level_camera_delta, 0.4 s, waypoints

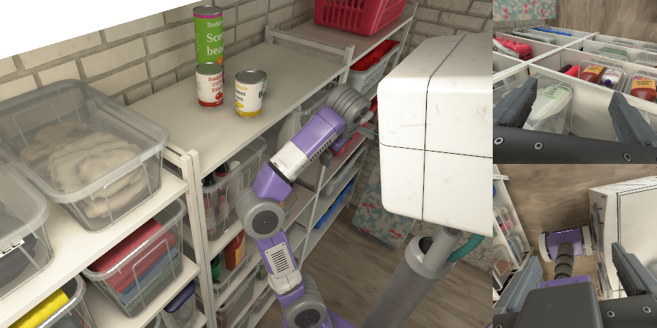R 715 730 542, 0 100 0, 78 0 -62, 94. L 257 537 684, 17 88 45, -65 44 -62, 94. Camera 2025, 1 66 75, 100 -2 0

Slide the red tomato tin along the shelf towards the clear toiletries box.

R500501500 L437460494513445468500
